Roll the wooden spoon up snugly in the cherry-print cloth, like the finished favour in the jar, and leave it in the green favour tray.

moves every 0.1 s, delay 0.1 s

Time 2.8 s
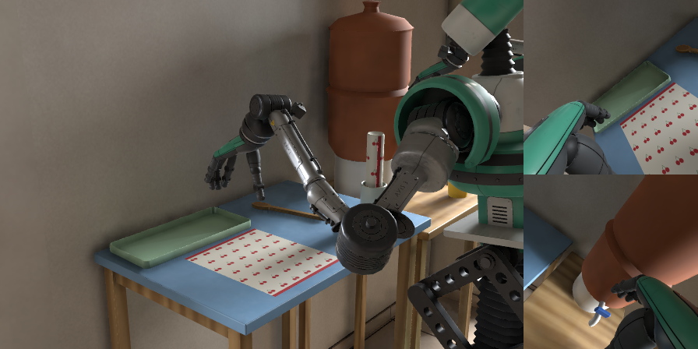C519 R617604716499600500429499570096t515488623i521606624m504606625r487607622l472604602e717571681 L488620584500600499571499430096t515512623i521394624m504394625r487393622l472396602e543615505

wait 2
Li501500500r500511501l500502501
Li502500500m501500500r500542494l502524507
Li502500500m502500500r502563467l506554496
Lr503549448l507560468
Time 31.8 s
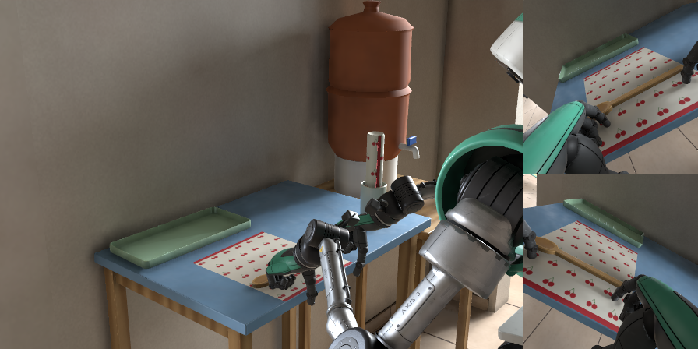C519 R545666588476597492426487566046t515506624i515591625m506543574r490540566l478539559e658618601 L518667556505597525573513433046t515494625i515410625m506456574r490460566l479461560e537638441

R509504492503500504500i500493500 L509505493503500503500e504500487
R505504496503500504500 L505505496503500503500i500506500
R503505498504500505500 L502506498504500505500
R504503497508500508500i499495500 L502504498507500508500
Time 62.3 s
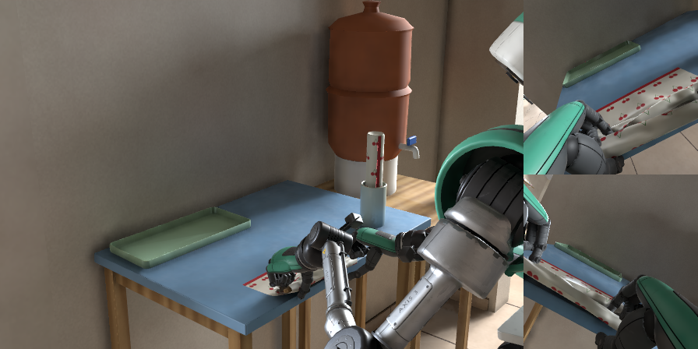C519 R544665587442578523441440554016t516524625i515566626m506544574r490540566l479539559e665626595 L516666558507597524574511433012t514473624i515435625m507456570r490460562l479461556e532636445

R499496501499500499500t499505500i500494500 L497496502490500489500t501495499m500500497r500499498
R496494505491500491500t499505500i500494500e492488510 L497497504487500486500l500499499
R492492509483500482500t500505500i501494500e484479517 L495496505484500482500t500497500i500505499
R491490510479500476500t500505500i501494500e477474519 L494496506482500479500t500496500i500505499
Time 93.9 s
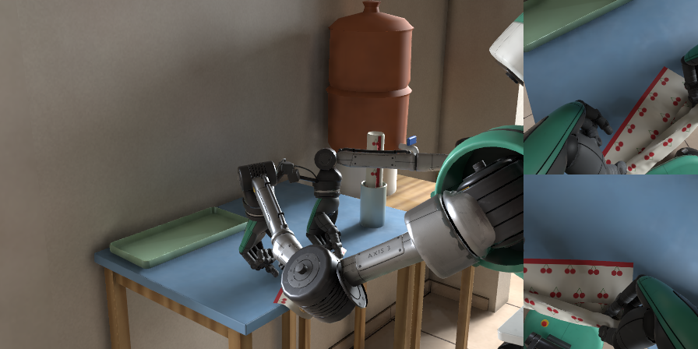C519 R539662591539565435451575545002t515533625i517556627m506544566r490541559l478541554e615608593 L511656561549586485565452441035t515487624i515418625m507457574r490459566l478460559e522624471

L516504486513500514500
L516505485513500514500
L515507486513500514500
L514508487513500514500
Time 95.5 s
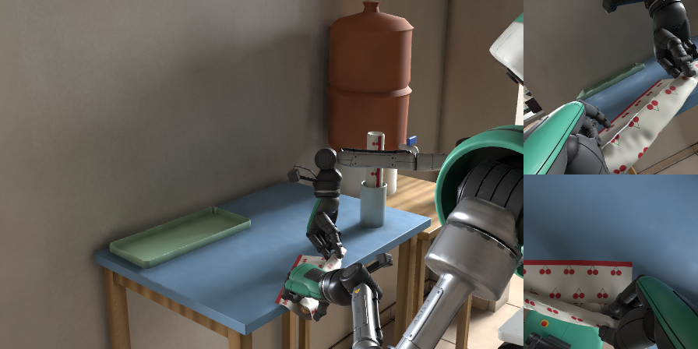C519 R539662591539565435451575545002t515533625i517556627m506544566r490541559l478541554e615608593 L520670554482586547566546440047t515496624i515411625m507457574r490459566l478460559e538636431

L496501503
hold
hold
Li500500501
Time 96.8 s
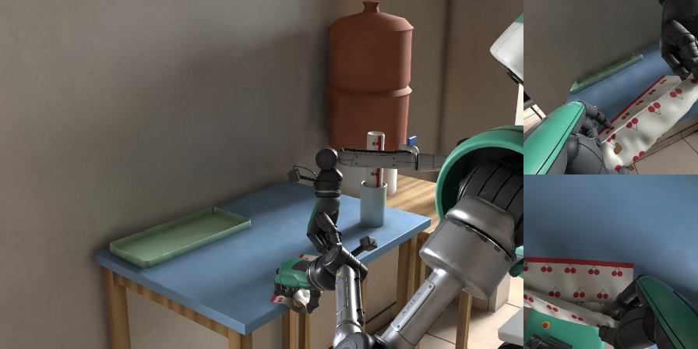C519 R539662591537565433452574546002t515533625i517556627m506544566r490541559l478541554e616609593 L517669556493593537571531436039t515489624i515413625m507457571r490459563l478460557e533634436

R499500501500505500500 L492497509489500488500m500500499
R500500502500505500500 L492497510490500489500t500498500i500502500r499500501l501500500
R500500501500505500500 L492498511491500490500m500500502l501500501
R499500501500505500500 L492499511493500491500t501498500i500500501r500500502l500500502
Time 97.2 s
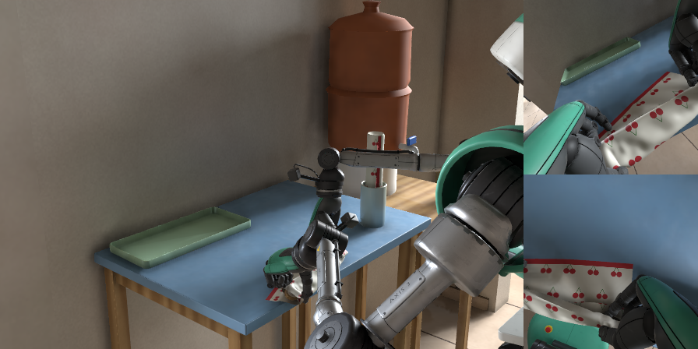C519 R538662591532565431456574550002t514533625i517556627m506544566r490541559l478541554e618609594 L514666560508597523574509433035t514487624i515418625m507457570r490459562l479460556e527631447

R499500501500504500500 L493500510494500493500i500499500
R499500501500504500500 L494501508496500496500t500498500i500499500m500500501
R500500501500503500500 L496502507498500497500t500497500i500498500r500500501
R500500501500502500500 L497502505m500500501l501500501
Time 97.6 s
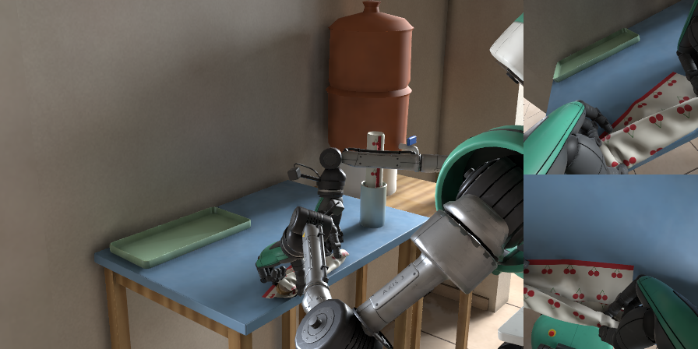C519 R538662591528565429458574552002t514533625i517556627m506544566r490541559l478541554e619610595 L512666563514597517574501433031t515485624i515421625m507457572r490459564l478460558e526631453

L499503503499500499500i500498500
L499503502t500498500
Lm500500501
Li500498501
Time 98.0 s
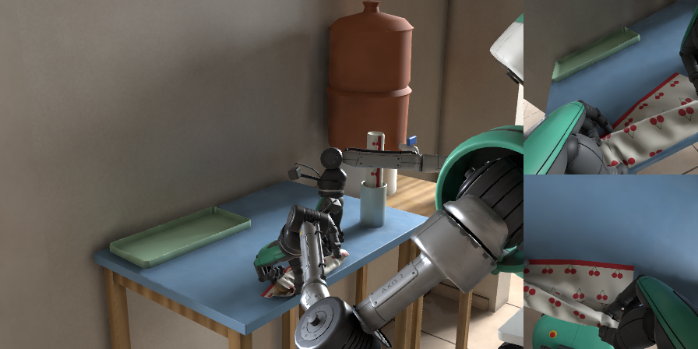C519 R538662591527565429459574553002t514533625i517556627m506544566r490541559l478541554e619610595 L511666564515597517574500433031t515486624i515422625m507457572r490459564l479460558e526631454

hold
hold
Lt501496500
R499501501 Lr500500501
hold
hold
R500500501
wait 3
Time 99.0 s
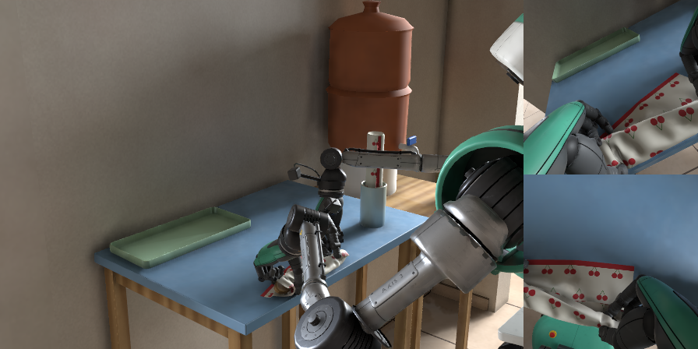C519 R538662592527565429459574553002t514533625i517556627m506544566r490541559l478541554e619610595 L511666564515597517574500433031t515486624i515423625m507457573r490459565l479460559e526631454

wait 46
R498488500503494503500t501508498i501491497 L499501500498500497500
R497478500507488507500t501499500i500502500m500500502r500500502l500500501 L497500500496500495500t501499500i500496500l500500501
R497480499511487510500t500485500i498519500m500500506r500499505l500500503 L493499501495500494500t500504500i500495500m500500501
R500493498512491512500t500477499i499527499m500500506r500499504l501498505e520499511 L491499502494500494500t500507500i500493500r500500501
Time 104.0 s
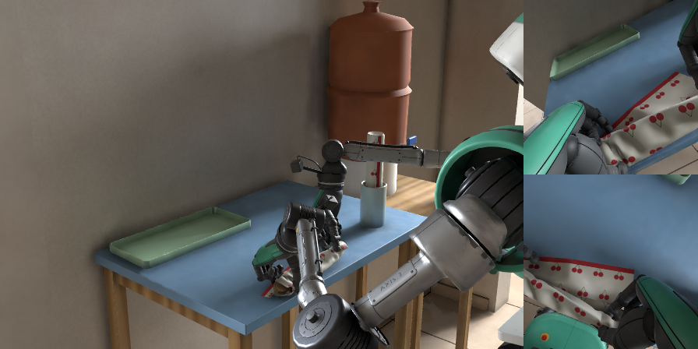C519 R537656592529574439446566553008t515529625i516561627m506544569r490541561l478541555e621608597 L511665564520597513574494433031t515485624i516421625m507457573r490459565l479460559e525630456

R502501497513495513500i499524498m500500502 L491498503494500494500
R504503497513498514500i500512499m500500502r500500502l500499503 L493497503495500495500i499494500
R504502496512499514500m500500502 L495495501496500495500i499494500
R505502496510499512500i500501500r500500502l500500501 L498491500497500496500
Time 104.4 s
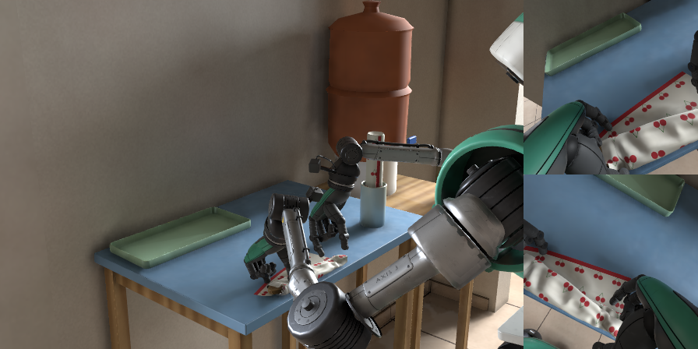C519 R538657592518587453434546560039t515510624i515584625m506544573r490540565l479539559e629609600 L508664564526596507573485434039t515490624i515417625m507457574r490459566l479460559e523628460

R504502496508500510500 L501489500497500497500i500499500
R503502496507500508500 L503490499498500498500i500502500
L502494499
L501497499
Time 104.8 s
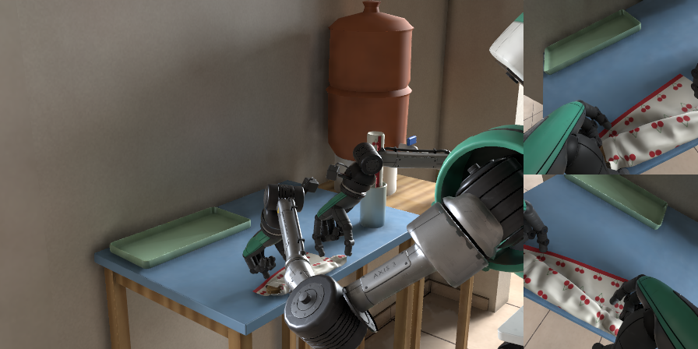C519 R539658590506593464429529564040t515509624i515584625m506544574r490540566l479539560e639612602 L509660564530595503573479434040t515491624i515415625m507457574r490459566l479460559e522626462

R500500500500500500500
hold
R501500500
R503501499501500501500 L502503500
R504503497503500503500 L503506499
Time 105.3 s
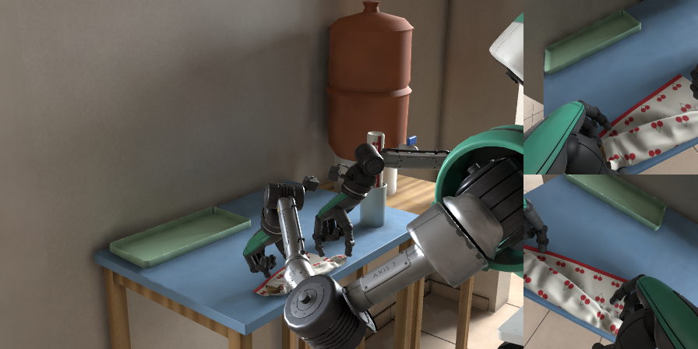C519 R539658590506593465429529564040t515509624i515584625m506544574r490540566l479539560e639612602 L509660564530595503573479434040t515491624i515415625m507457574r490459566l479460559e522626462

R505504496504500504500 L505507497
R506504495505500505500 L505504495501500502500
R506505495505500506500 L507502493502500503500
R506506494505500506500 L509501492503500503500
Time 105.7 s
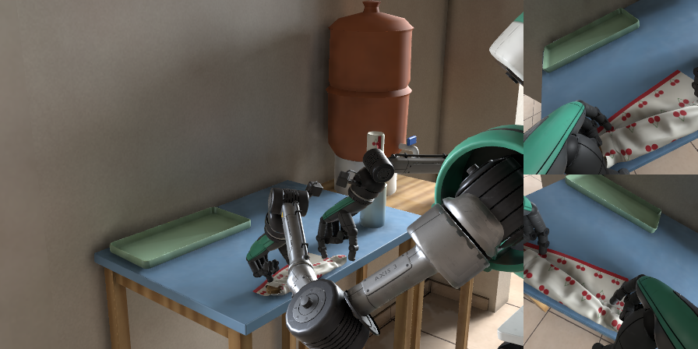C519 R541660589500595470428521566040t515509624i515584625m506544574r490540566l479539560e643613602 L510662563528596504573481434040t515491624i515415625m507457574r490459566l479460559e523627461

R506505495505500505500 L510501491504500504500e500501482
R505504495505500505500 L510502491505500505500
R505505495506500507500 L509503491505500506500
R506505494507500509500 L509504491506500507500
